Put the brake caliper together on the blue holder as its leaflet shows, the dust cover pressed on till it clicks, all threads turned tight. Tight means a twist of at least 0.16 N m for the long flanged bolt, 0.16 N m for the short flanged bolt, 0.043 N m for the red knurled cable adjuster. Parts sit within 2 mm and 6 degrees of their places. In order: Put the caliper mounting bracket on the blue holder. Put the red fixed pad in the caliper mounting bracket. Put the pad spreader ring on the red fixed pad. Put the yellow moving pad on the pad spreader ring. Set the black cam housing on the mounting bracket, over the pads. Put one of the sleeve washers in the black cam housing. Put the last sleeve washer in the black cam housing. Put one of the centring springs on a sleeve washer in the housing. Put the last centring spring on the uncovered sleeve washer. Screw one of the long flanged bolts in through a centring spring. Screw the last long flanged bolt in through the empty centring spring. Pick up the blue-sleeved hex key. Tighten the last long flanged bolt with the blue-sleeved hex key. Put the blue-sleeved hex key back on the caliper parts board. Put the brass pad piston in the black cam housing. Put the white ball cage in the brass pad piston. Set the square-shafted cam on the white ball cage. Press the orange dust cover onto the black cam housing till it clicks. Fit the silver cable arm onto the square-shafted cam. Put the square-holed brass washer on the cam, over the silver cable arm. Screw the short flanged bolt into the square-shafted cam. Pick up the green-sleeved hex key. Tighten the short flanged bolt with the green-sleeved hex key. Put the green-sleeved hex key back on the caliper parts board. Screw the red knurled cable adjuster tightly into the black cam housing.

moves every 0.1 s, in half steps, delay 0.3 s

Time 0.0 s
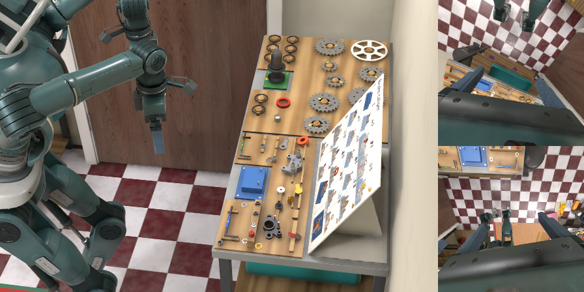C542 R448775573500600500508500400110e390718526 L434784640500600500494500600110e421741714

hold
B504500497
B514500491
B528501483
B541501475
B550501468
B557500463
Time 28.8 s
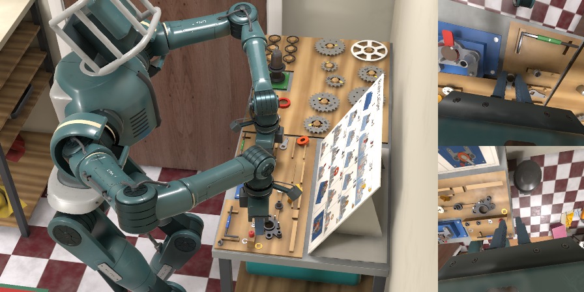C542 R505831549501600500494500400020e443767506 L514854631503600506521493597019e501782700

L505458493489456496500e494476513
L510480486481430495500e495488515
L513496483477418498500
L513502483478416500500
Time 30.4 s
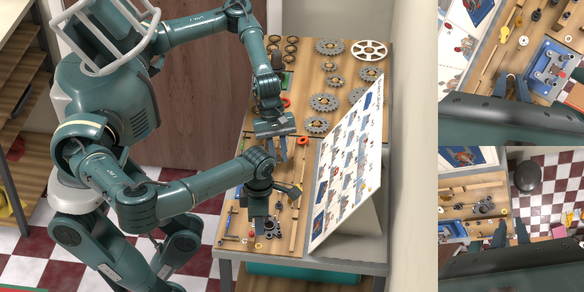C542 R505831549501600500494500400020e443767506 L522846620513592464402507484019e497786712

L500512500
hold
hold
L500502500500500500510
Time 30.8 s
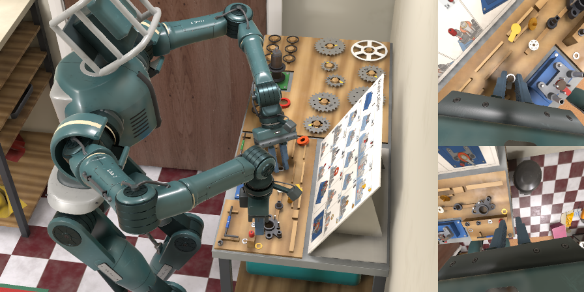C542 R505831549501600500494500400020e443767506 L522853619514591460406500467019e497790713

L500502500500500500507
hold
hold
L498498500
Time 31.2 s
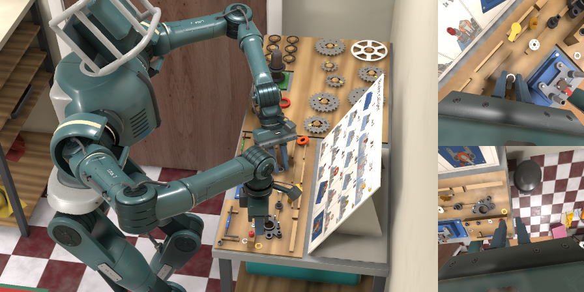C542 R505831549501600500494500400020e443767506 L523853619514591460406500467024e497790713

L498490500
L500478502504500501500
Re500498500 L499468504513500504500e507468484
L496472513528500509500
L492484526546500516500
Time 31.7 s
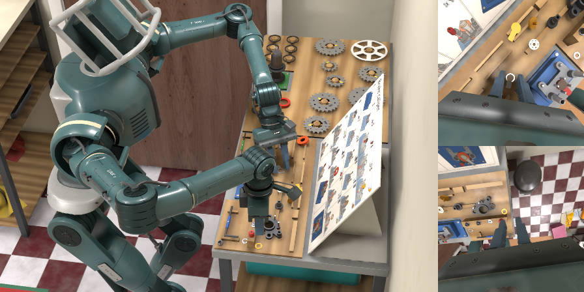C542 R505831549501600500494500400020e443767506 L522853619514591460406500467026e497790713

L491498528550500518495
L492508522539500513500
L494510513524500508500
hold
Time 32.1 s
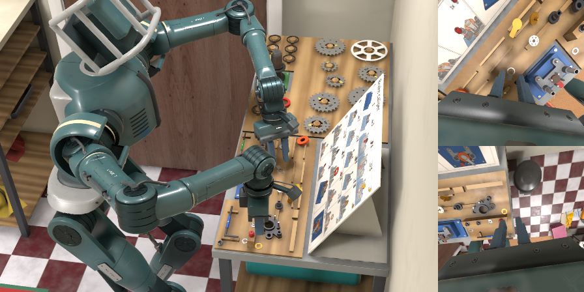C542 R505831549501600500494500400020e443767507 L521847622507598480406500467026e499783706

L500502502
L500502500500500500500
hold
L500500500
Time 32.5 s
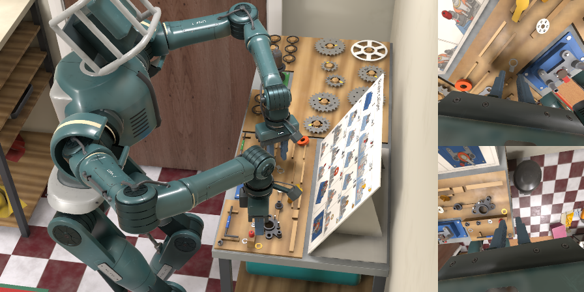C542 R505831549501600500494500400020e443767506 L520849625501600500405501467023e501781698

hold
hold
L500516500500498502500
L498532500
L498530500500498502500
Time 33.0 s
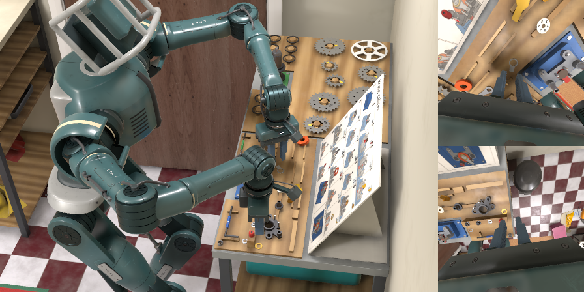C542 R505831549501600500494500400020e443767506 L520849625501600500405501467021e501781698

L500516500
L500508500
L500504500500500498479
hold
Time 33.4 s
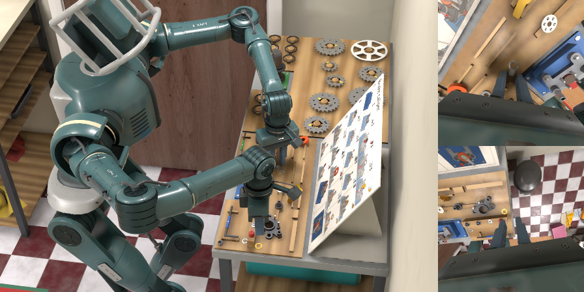C542 R505831549501600500494500400020e443767506 L520854625499600500406499466021e501783697

hold
hold
hold
hold
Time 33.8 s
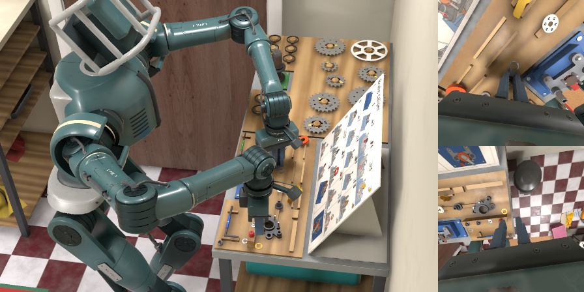C542 R505831549501600500494500400020e443767506 L520855625500600500406500466010e501784697

hold
L500498500
L500488500
L500460500
L497436496500494500500
L475426484500470502500
L450430470500444502500e497454482
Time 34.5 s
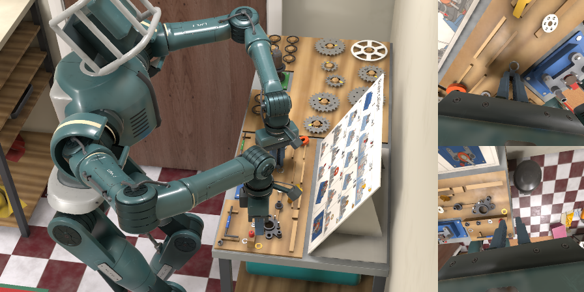C542 R505831549501600500494500400020e443767506 L520854625500600500406500466009e501783697

L434456461500424500500e497458474
L426484458500414500500
L423498457500410502500
L428502458500414502500
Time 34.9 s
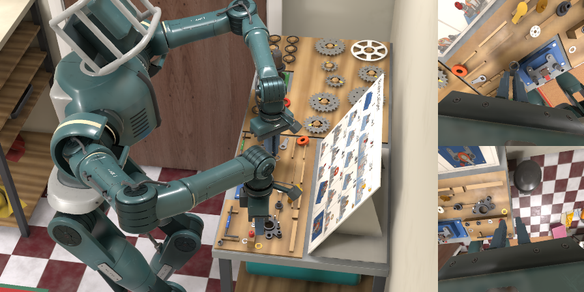C542 R505831549501600500494500400020e443767506 L514839622500600500416500446009e501775696

L448524473500440500500
L473544486500468500500
L491534495
L498512498500496500500
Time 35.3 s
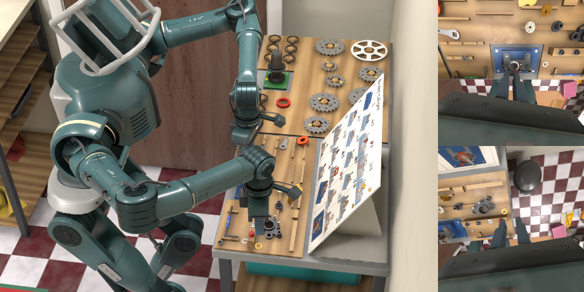C542 R505831549501600500494500400020e443767506 L498837613500600500467500406009e501770688

hold
hold
L500504500500498502500
L500506500502494502500
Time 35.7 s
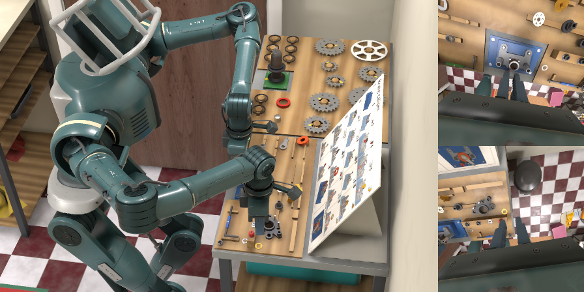C542 R505831549501600500494500400020e443767506 L494843611500600500481500402009e501773685

L500508500
L500506500
L500506502
L500506502
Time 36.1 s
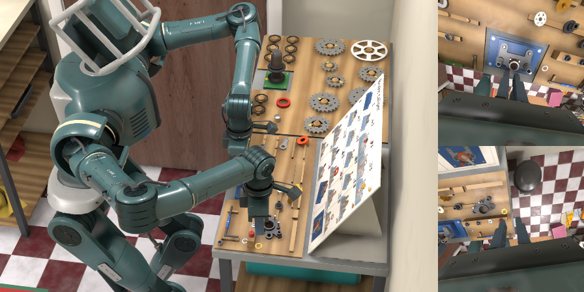C542 R505831549501600500494500400020e443767506 L494844611499600501483501401009e501773684

L500506500
L500506500
hold
hold
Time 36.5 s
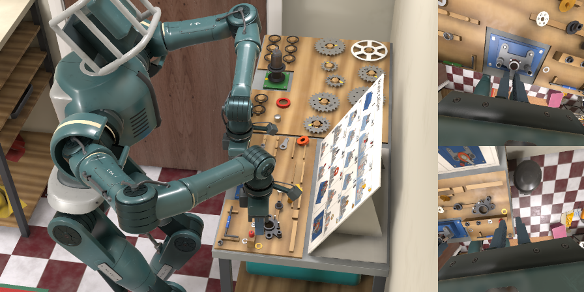C542 R505831549501600500494500400020e443767506 L494845611499600501484501401009e501774684

hold
L500504500
R500500502500504500521 L500506500500498500512
R509504515500526498500
R518506531499550496500 L500500500500500500500
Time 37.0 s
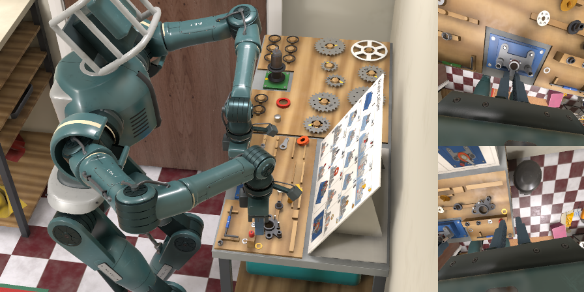C542 R505831549501600500494500400020e443767506 L494846611499600501484501401009e501774684

R522508543501568496500 L500494500
R525508548501580494500e536484530 L502486500
R527510550503586493500e537482534 L503464508
R527510552505586493500e537486536 L508446523
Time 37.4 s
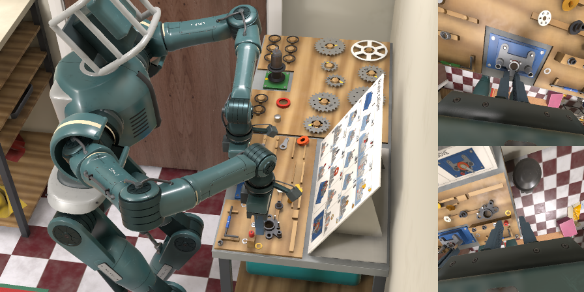C542 R507832552502600499474500403039e446766508 L494847611499600501484501401013e502774684

R526510552505586493500 L520454557
R528508554505586493500 L534474591500502500500
R528508554507586493500 L540484609
R527510552507586493500e532490541 L540488611500502500500
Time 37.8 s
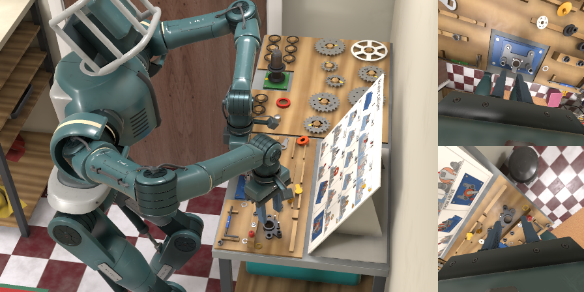C542 R512834563506600499422504437041e454763516 L495839614499600501484501401021e501771687

R527510550509586492500e533488547 L540488609500502500500
R527510552509586492500e531490547 L540488609
R527508552511586492500e528494546 L540488611500502500500
R527510552511584494500e527496548 L537488605
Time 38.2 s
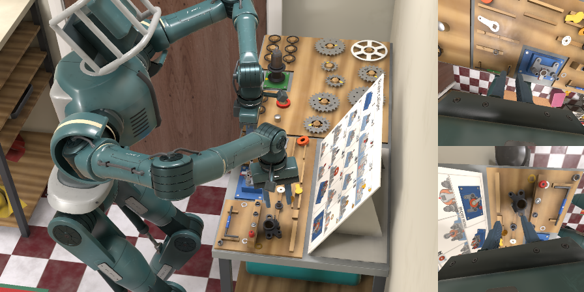C542 R518836575510599498401510498041e462761525 L504835636500600500483500401021e496770710

R525510550511584494500e527496550 L531490586
R525510550513586492500e526496552 L523494561
R527512552513586492500 L512498532
R527516550513580492500
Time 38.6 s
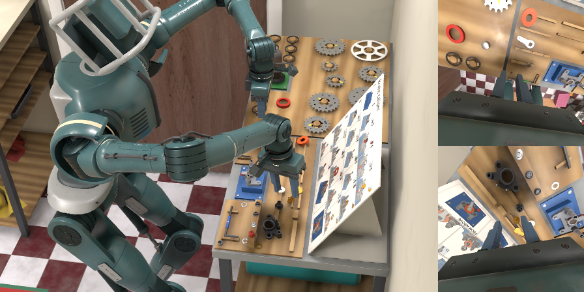C542 R524838586514599498420512559041e468760535 L512832659500600500482499402021e485772730

R519530537511560494500
R510540521508538497500
R506528509504518497500 L500500498500502500500
hold
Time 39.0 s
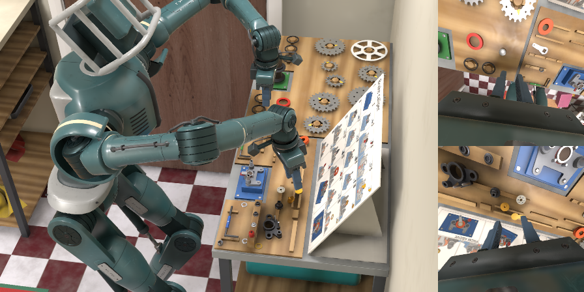C542 R530841598518598497472508596041e474760547 L515831668500600500482500402021e481773735

L500500500
hold
R500502500
R502514502501500504500
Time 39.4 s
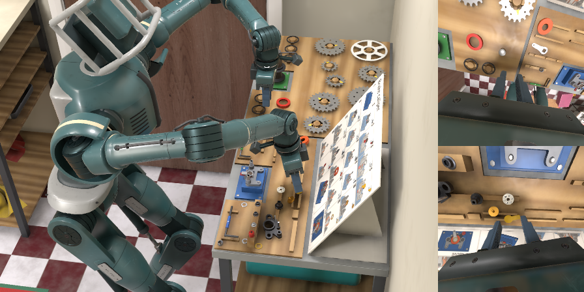C542 R532847601519598497490505599041e476763551 L515831668500600500481500402021e482773735

R505524503499502506500
R505522503
R502514500
R502508500
R500506500500500500486
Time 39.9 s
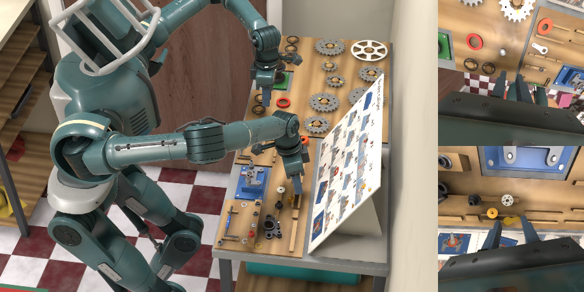C542 R532850601517599497490504599041e477765552 L515831668500600500481500402021e482773735

hold
R500500500
hold
hold
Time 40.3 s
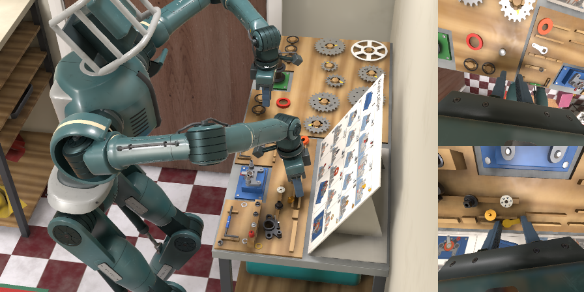C542 R533852601516599497491505599041e477766552 L515831668500600500481500402021e482773735

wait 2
R500496500
R498486500
R498462500500498500500
R492442503498492502500
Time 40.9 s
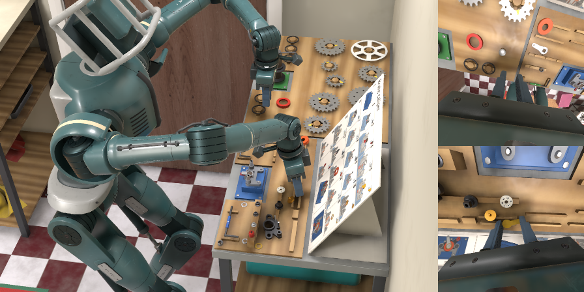C542 R533852601516599497491505599036e477766552 L515831668500600500481500402021e482773735

R471436509497468505500
R446442518494442509500
R433464522492426512500e485474486
R427486523492420514500
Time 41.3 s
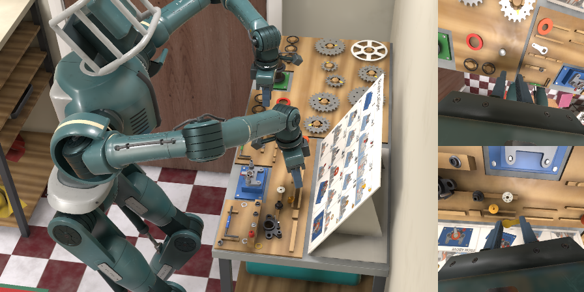C542 R531843602516599497484505599036e476762551 L515831668500600500481500402021e482773735

R423498524494418513500
R425498523496418513500
R425500523498418513500
R429508523500422510500
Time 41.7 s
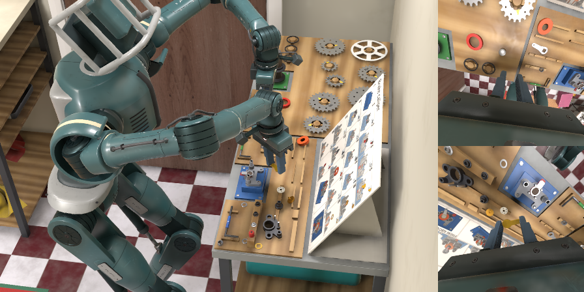C542 R516836606509600498433507574036e473757548 L515831668500600500481500402021e482773735

R452528515501448506500
R477542508501476504500
R492530503500490502500e508512511
hold
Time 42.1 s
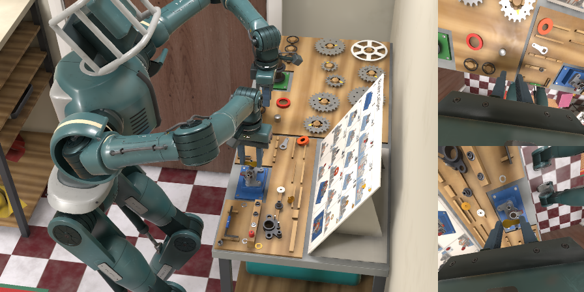C542 R500837611502600500403502524036e472758545 L515831668500600500481500402021e482773735

R500500500
R500500500500502500500
hold
hold
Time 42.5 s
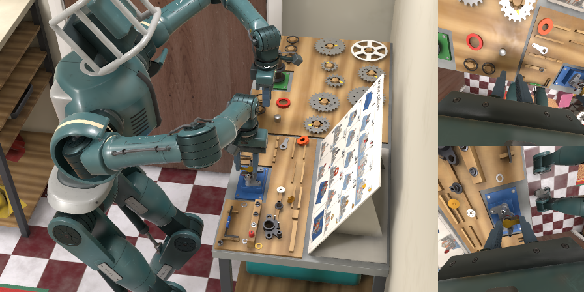C542 R498842612501600500401501517036e473761546 L515831668500600500481500402021e482773735

R500504498500500502500
R500508498
R502508498
R502506500
R500506500
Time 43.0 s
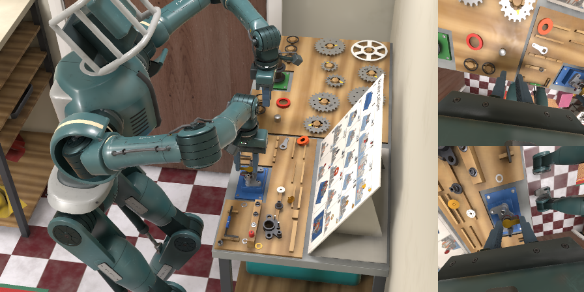C542 R498843611500600500402500518036e474761546 L515831668500600500481500402021e482773735

hold
R500502500
hold
hold
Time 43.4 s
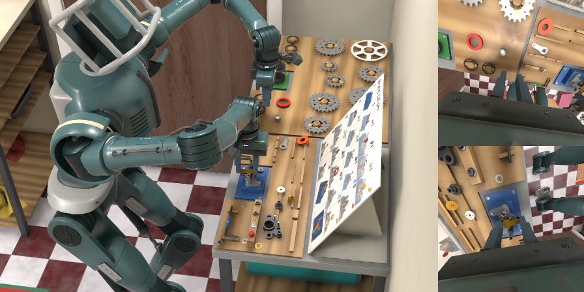C542 R498844611500600500402500518036e474762546 L515831668500600500481500402021e482773735

R500500502502500500511
hold
hold
hold
hold
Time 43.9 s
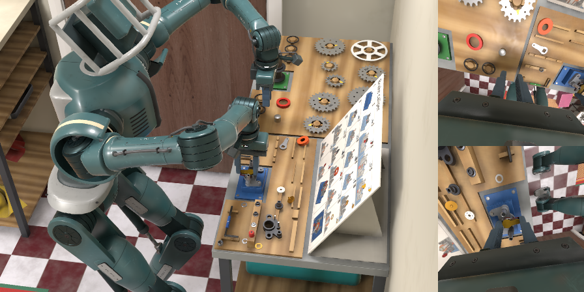C542 R498845611500600500402500518038e474762545 L515831668500600500481500402021e482773735

R500494498
R500484498
R501462496500504500500
R504448487500514500537
R512462455502542502500
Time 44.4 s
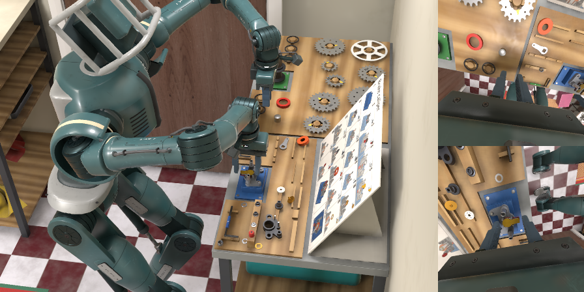C542 R498844611500600501402500518047e474762545 L515831668500600500481500402021e482773735

R521488425506570501500e465488441
R525502410509582503500e460494434
R527504410507584503500
R525504410507586505500
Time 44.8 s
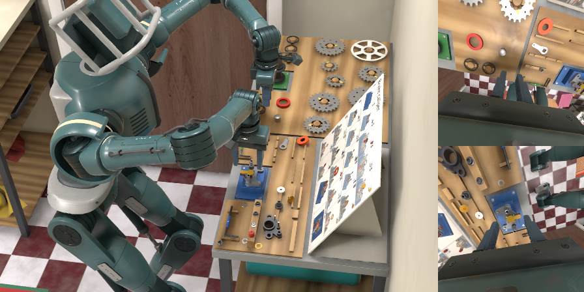C542 R500836607500600501406499533058e470758540 L515831668500600500481500402021e481773735

R525506410507586505500
R526506408507584505500
R525508412507578507500e464506460
R517520436505560507500
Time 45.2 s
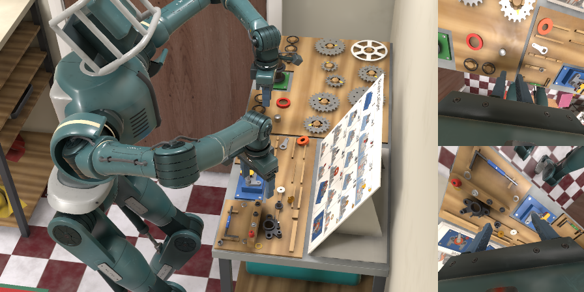C542 R505836587501600508444494583084e461758526 L515831668500600500481500402021e481773735

R509532462503536504500e493522483
R505524483500516502500e498520488
R503508493500504500500
R500500500
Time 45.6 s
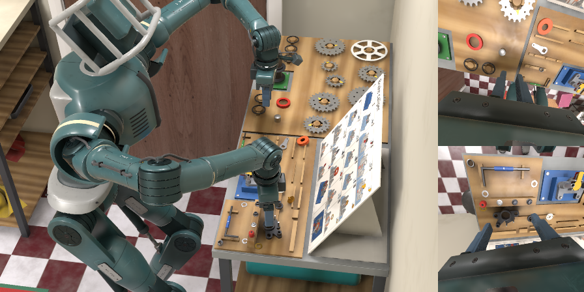C542 R511839569502599513499487599084e454760517 L515831668500600500481500402021e481773735

hold
hold
hold
R500514502
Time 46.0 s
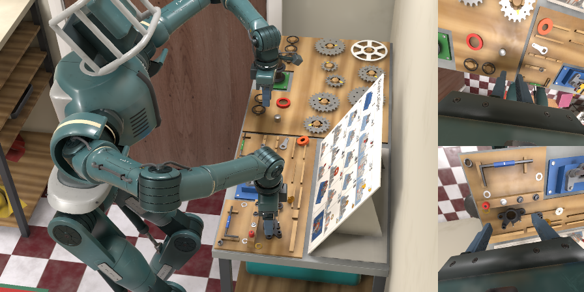C542 R511842567502599513506486599084e454763516 L515831668500600500481500402021e481773735

R501528504
R501530504
R501522504
R499520504
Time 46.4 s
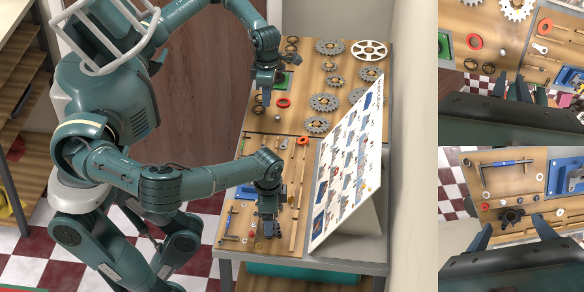C542 R511844567502599513506486599084e454763516 L515831668500600500481500402021e482773735

R498520502
R500522502
R500520502e504516497
R500512502e501516496
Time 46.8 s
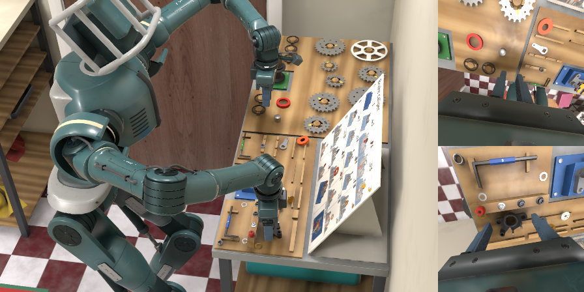C542 R511849568502599513506486599084e456766517 L515831668500600500481500402021e482773735

R500506500500500500480e499514494
Re499510496
hold
hold
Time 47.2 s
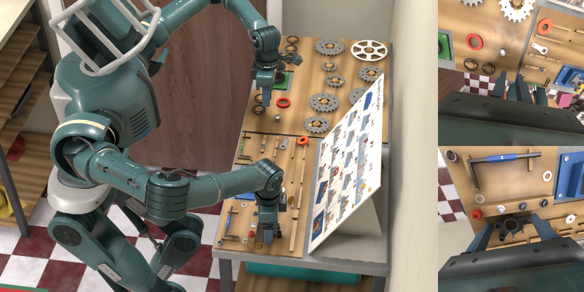C542 R511852569502599513506487599084e457769517 L515831668500600500481500402021e482773735

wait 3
R500496500
R500488500
R500464500
R500442502500496498500
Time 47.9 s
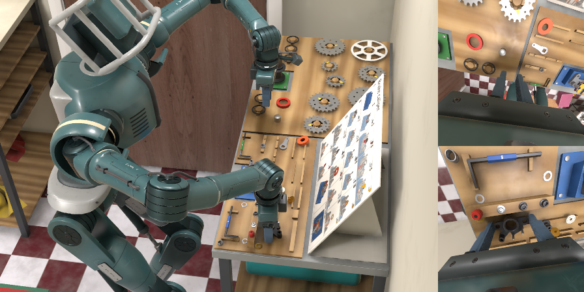C542 R511853569502599513506486599073e457770516 L515831668500600500481500402021e482773735

R498432513499478496500
R494438523497454492500
R492462534494434489500
R491486540492420487500e513490516
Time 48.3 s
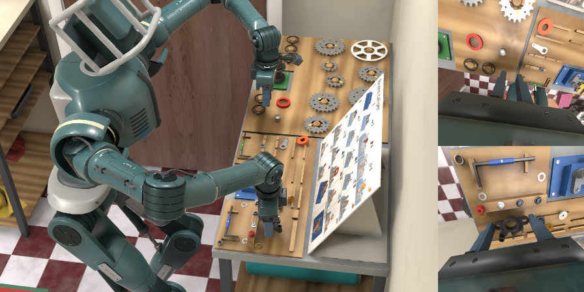C542 R511845569503599513504486599073e455767515 L515831668500600500481500402021e482773735

R489498543492416487500e518494519
R489500543492416487500e518498519
R489500543490416488500e518500519
R490498544490414488500e518498521
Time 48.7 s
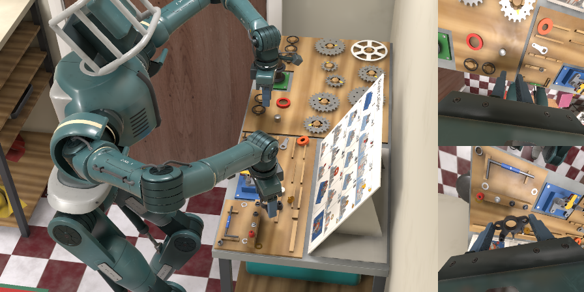C542 R510836575505599511458492590073e456764517 L515831668500600500481500402021e482773735

R489498543490414490500e518496523
R489498543488416490500
R489498543486416490500
R489498543486416492500
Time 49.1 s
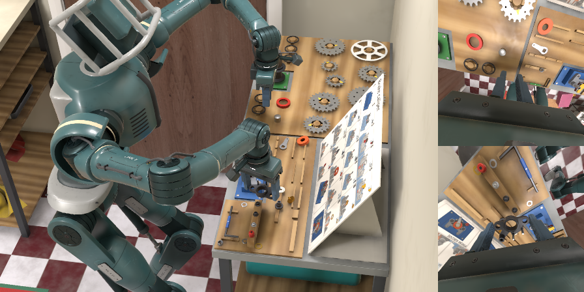C542 R507836585509599507411504546073e460763522 L515831668500600500481500402021e482773735

R489498543486414492500
R489500543485414495500
R489498543483416495500e521492537
R489498543483416495500e519488539
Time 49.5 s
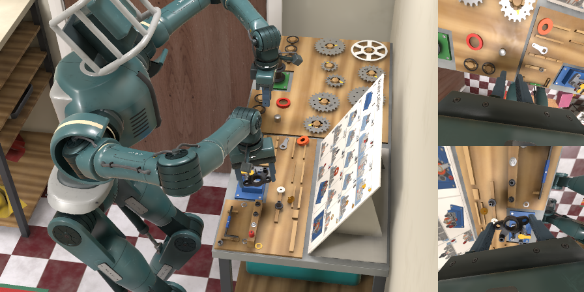C542 R505836594512599503402512482073e464763528 L515831668500600500481500402021e482773735

R489498543483416495500e519492537
R489500541483418497500e519498537
R491510532486434499500e516502532
R494518523490454500500
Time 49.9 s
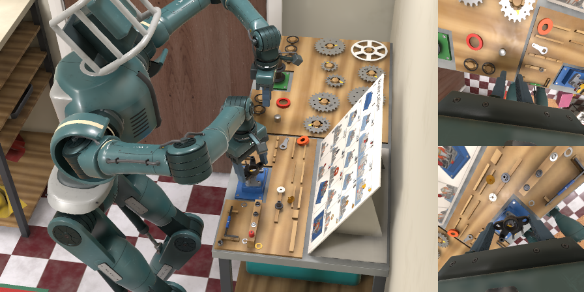C542 R502836604515599499434510425073e469761536 L515831668500600500481500402021e482773735

R496514511496476499500
hold
R500500500500500500500
hold
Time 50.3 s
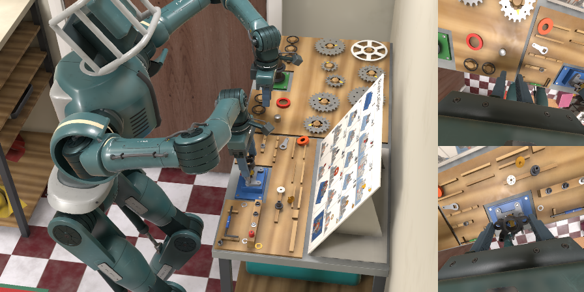C542 R500838611518598497479501402073e473762543 L515831668500600500481500402021e482773735

hold
R500504500500500498500
R500508500
R500508500500498498500
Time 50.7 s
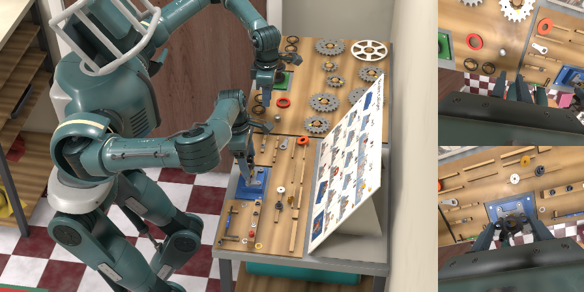C542 R500838611518598497482500402073e473762543 L515831668500600500481500402021e482773735

R502506500
hold
R500502500
R502502500
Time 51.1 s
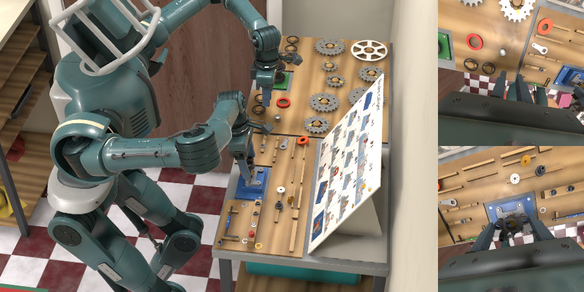C542 R500840611520598497483500401073e473763543 L515831668500600500481500402021e482773735

hold
R504500499
R504500499498500502500
R502502500499500508500
